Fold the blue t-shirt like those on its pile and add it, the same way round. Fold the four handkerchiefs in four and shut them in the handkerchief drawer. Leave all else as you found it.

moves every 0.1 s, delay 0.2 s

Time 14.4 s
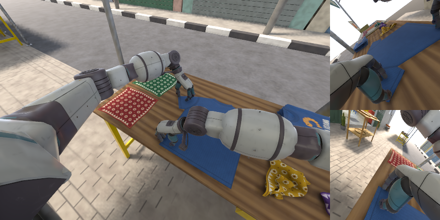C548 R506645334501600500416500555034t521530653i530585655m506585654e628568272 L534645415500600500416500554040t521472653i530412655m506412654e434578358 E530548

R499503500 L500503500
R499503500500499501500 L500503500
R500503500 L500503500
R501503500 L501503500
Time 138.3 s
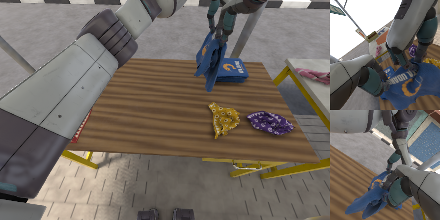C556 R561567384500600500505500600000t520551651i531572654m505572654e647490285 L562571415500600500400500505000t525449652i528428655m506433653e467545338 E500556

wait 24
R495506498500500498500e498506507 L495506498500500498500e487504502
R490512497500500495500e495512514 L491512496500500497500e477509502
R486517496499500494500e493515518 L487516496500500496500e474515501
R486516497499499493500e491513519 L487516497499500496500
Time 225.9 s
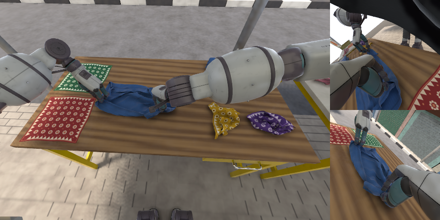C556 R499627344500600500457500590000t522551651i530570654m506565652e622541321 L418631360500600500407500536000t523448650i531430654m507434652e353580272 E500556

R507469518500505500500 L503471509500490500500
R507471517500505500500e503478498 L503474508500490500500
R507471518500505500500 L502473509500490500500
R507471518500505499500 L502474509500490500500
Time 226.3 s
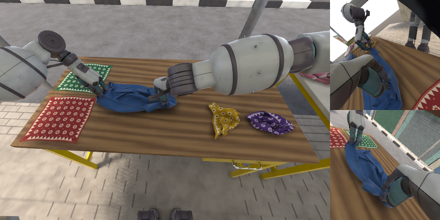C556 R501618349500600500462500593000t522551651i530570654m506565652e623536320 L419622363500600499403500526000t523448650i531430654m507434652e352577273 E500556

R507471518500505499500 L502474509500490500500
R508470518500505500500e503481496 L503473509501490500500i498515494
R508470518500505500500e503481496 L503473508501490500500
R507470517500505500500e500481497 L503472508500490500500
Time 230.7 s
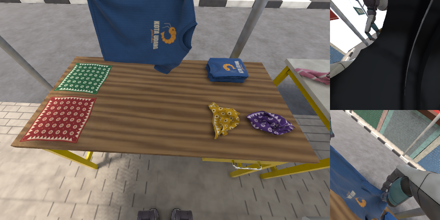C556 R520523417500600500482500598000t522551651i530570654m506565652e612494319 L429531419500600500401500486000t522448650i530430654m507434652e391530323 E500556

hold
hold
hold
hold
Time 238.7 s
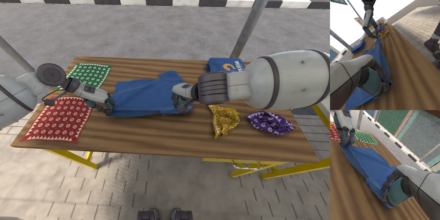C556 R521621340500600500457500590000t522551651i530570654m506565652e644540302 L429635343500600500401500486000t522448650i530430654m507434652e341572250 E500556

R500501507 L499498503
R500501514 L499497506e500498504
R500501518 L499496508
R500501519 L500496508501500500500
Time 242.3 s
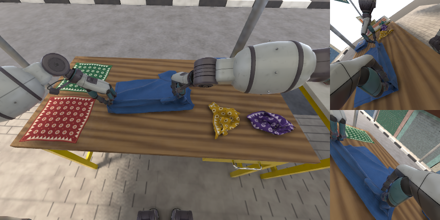C556 R521625362500600501457499590000t522551651i530570654m506565652e639540307 L428632355499600500401500485000t522448650i530430654m507434652e346576259 E500556

R500496477 L500499484
R500496477 L501498485
R500497476 L501499484
R500497476e505500495 L501498485
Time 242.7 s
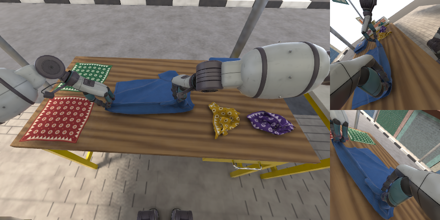C556 R521621353500600501457499590000t522551651i530570654m506565652e642539305 L429631348499600500401500485000t522448650i530430654m507434652e343572254 E500556

R500500478e502499497 L500501485
R500505481 L499503486
R500509482 L500504487
R500509483 L500504488
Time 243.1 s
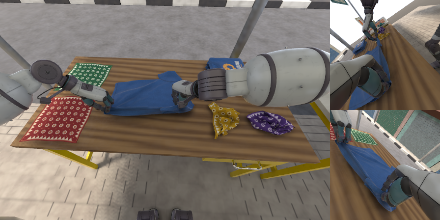C556 R521621344500600501457499590000t522551651i530570654m506565652e644540303 L429631342499600500401500485000t522448650i530430654m507434652e340569250 E500556

R500508483 L500504487
R500508483 L500504488
R500511486 L500507490
R500514490e499508500 L500511491
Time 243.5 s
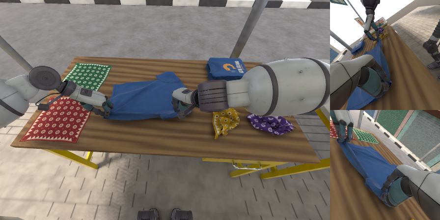C556 R521625336500600501457499590000t522551651i530570654m506565652e645543302 L429632337500600500401500484000t522448650i530430654m507434652e339566246 E500556

R500517492e500508500 L500513493499500499500
R500515494e499508500 L500512494
R500510496 L500508496
hold
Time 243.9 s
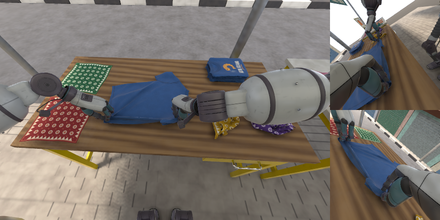C556 R521631332500600501457499590000t522551651i530570654m506565652e645547301 L429637333500600500401500485000t522448650i530430654m507434652e338565243 E500556

hold
hold
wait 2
R499496507
R498491515 L499499501
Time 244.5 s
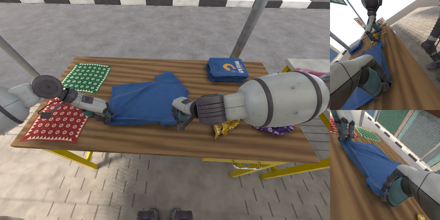C556 R521632331500600501457499590000t522551651i530570654m506565652e645548301 L429638333500600499401500485000t522448650i530430654m507434652e338565243 E500556

R497488519 L499499502501501501500
R497489519499500500500 L499500503
R497489519e496488506 L499500502
R497490519e496488506 L499500502
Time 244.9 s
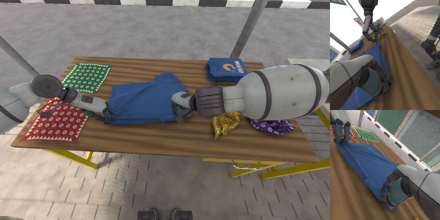C556 R520629337500600500457500590000t522551651i530570654m506565652e644546302 L429638333500600500401500485000t522448650i530430654m507434652e338565243 E500556

R497496519e495493506 L499500503
R497503521 L499501504
R497507522 L499502504
R496507522 L500502504
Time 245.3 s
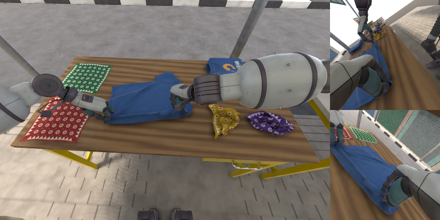C556 R519626345500600500457500590000t522551651i530570654m506565652e642542305 L428638334500600500401500485000t522448650i530430654m507434652e338566244 E500556

R496507521 L499501504
R496507521e492500508 L499502504
R497509519 L498503504
R497512516 L499504504
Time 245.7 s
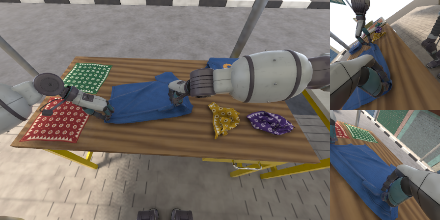C556 R518629354500600499457501590000t522551651i530570654m506565652e639543308 L428638336499600500401500485000t522448650i530430654m507434652e339567245 E500556

R498515515 L499504505
R498514515 L499505505
R497513515 L499505505
R498513514 L499505504
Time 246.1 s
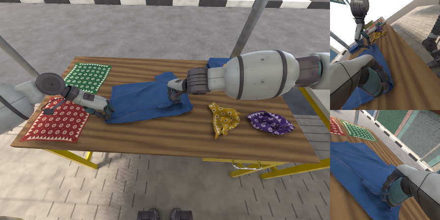C556 R516634361500600499457500590000t522551651i530570654m506565652e635545311 L427640338500600500401500485000t522448650i530430654m507434652e339569246 E500556

R499509509e494502504
hold
L500499500
L500500500
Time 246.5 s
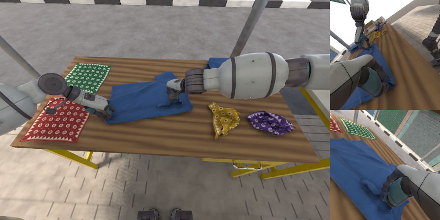C556 R516639366500600499457500590000t522551651i530570654m506565652e633547312 L427642339500600500401500485000t522448650i530430654m507434652e340571246 E500556

hold
hold
R499500502t502519492i499483493 Lt502484494m500503499
R499499504t501511496i499489496m500500499 L500499500500500499500t501492498i500508497m500499501
R499499505t500496500i499500499m500507501 Lt500506502i500498500m499493502
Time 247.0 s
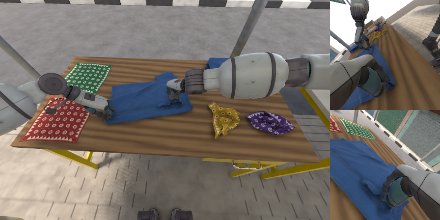C556 R516639366500600500457500590000t522551651i530570654m506565652e633547313 L427642339499600500401500485000t522448650i530430654m507434652e340571247 E500556

R499499504t499493502i499502500m500506502 L499499500t499510503i500497501
R499499504t499489502i499506500m500509502 L500499500t500515503i500493501m499490502
R499499504t500491502i500505501m500505502 L500498500t500508502i500496501m500497501
R499499505t500493501i500506501m500506501 Lt500506500i500495500m500496500
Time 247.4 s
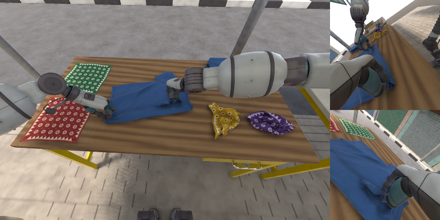C556 R515638368500600500457500590002t521548652i530571654m506570653e632547313 L427641339500600500401500485003t522452652i530429654m506429653e340570246 E500556

R499500504t500493500i500506500m500507500 L500499500t500505500i500494500m500495500
R500499503t500493500i500507500m500508500 L500498500t500508500i500492500m500491500
hold
hold
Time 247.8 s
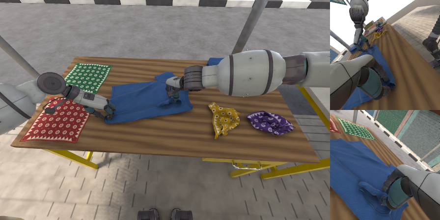C556 R515638370500600500457500590020t521538653i530578655m506578655e631547314 L427641339500600500401500485019t521462653i530422655m506423654e340570246 E500556

R500498499 L500498500
R500489500 L500489500
R500478500 L500478500
R501468497e503478499 L500470504
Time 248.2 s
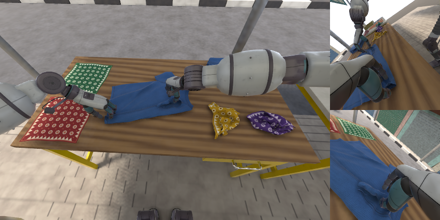C556 R515638370500600500457500590030t521533653i530583655m506584655e631547314 L427640339500600500401500485032t521468653i530416655m506415654e340570246 E500556

R501465493 L500469508
R501475495 L500479507e500495506
Le500496504
R500500500 L500500501
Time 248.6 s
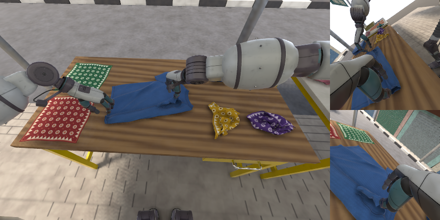C556 R515626369500600500457499590030t521533653i530583655m506584655e633539313 L427629341500600501401500485032t521468653i530416655m506415654e339567247 E500556

hold
R500500502 L500500502500498500500t500498500i500502500m500502500
R499501509500501499500 L500501507500493500500
R498503517500502499500 L500502514500487500500
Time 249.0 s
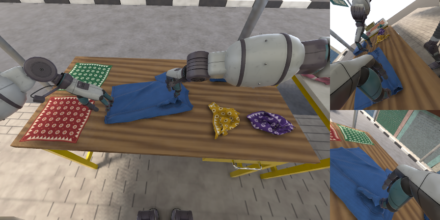C556 R515624368500600500457500590030t521533653i530583655m506584655e634538313 L427627342500600500401500485032t521468653i530416655m506415654e339566248 E500556

R498504521500503500500 L500503519500484500500
R498504522500503500500 L500503520500483500500
R498504522500503500500e490499508 L500503519500483500500
R498504521 L500502518501482500500
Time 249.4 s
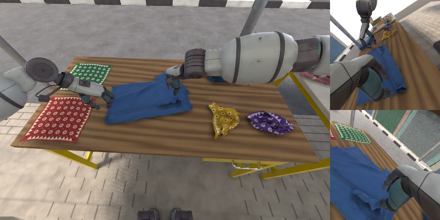C556 R515625374500600500459500591030t521533653i530583655m506584655e631539315 L427628347500600500405500470028t522466654i530418655m506417654e340567249 E500556

R498503521501502500500 L500502518501482500500
R498503521501503500500 L500502519501483500500
R498504521501503500500 L500503519501483500500
R497504521500503500500 L500503519501483500500
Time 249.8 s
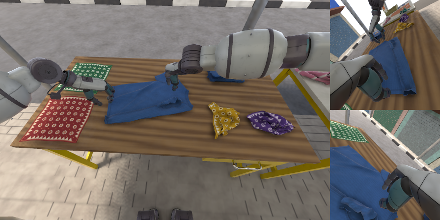C556 R514626383500600499462501593030t521533653i530583655m506584655e627539318 L427629355500600499415500447028t522466653i530418655m506417654e340568250 E500556

R498504521500503500500e489501507 L500503518501483500500
R498504521500503500500e489500507 L500502519501483500500
R498504522501503500500e489501507 L501503519501483500500
R498504522501503500500e489503507 L501503518501483500500
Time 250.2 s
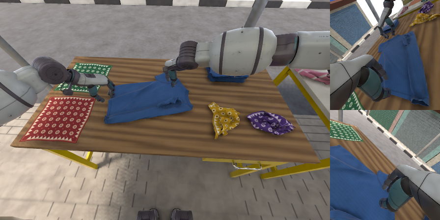C556 R513628391500600499467501594030t521533653i530583655m506584655e622540321 L427630363501600499431500428028t522466653i530418655m506417654e342572253 E500556

R498504521501502500500e488503507 L500502519501483501500
R498503521500502500500e489503506 L500502519501483501500
R498503521500503500500e487503507 L500503519501483501500
R498504521501503500500e487503507 L500503518501482500500
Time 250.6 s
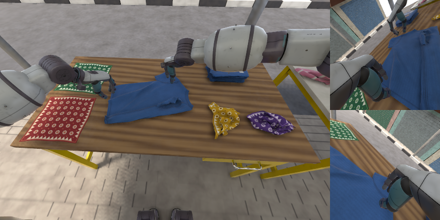C556 R512629401500600500470501595030t521533653i530583655m506584655e617541324 L427631370501600499450500413028t522466653i530418655m506417654e345576257 E500556

R498504521501503500500 L500502519501482500500
R498504521501503500500 L500502519500483501500
R498504522500503500500 L500503519500483501500
R498504522500503500500 L500503519501483501500e513512516
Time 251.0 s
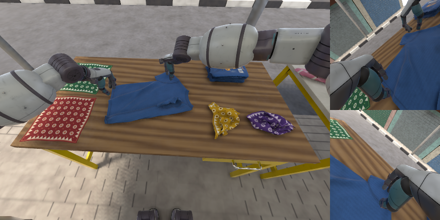C556 R511631410500600499474501597030t521533653i530583655m506584655e612542327 L427633378501600500474500404028t521466653i530418655m506417654e349582261 E500556

R497503521501502500500 L500503519501483501500
R498503521501502500500e486502506 L500502519500483501500
R498503521501503500500e485501506 L500502518500483501500
R498503520501503500500e485502506 L500503517501484501500
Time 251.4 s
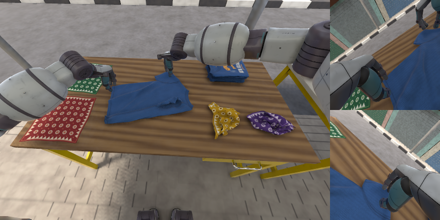C556 R510632418501600499478501598030t521533653i530583655m506584655e606544329 L427634386501600500498500400028t521466653i530418655m506417654e355587268 E500556

R498503512 L500503511501489501500
hold
L500499500
hold
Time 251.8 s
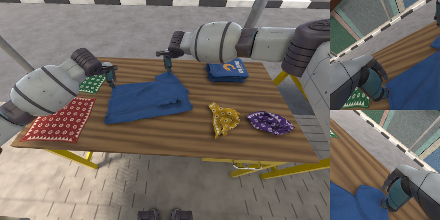C556 R509634426500600499481501598030t521533653i530583655m506584655e600545331 L427635393501600500519500402028t522466653i530418655m506417654e362592274 E500556

hold
hold
R500507501 L501507501
R500513501 L503513502499501500500
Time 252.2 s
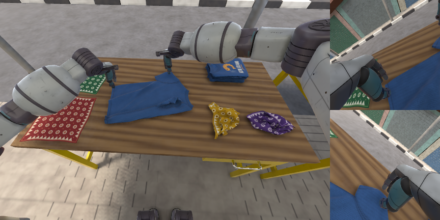C556 R509633426500600500481500598030t521533653i530583655m506584655e600545332 L427635393500600500520500402028t522466653i530418655m506417654e362592275 E500556

R500517501 L504516502
R500515501 L503515502
R500515501 L503516501
R500514501 L503515501
